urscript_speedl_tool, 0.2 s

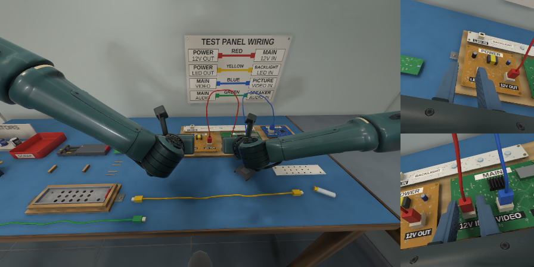R 123 332 443, -2 47 88, 100 0 3, 26. L -73 281 385, -2 45 89, 100 0 2, 26. Base. Head 0 34. Camera 1183, 0 56 83, 100 0 0

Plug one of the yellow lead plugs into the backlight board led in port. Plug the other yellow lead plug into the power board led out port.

speedl(in_tool([0.000, -0.001, -0.002, 0.00, 0.00, 0.00]), a=5) # right
rq_move(191) # right
speedl(in_tool([0.000, 0.000, 0.000, 0.00, 0.00, 0.00]), a=5) # left
rq_move(195) # left
set_base([0.000, 0.000, 0.00])
set_head([0.00, 0.00])
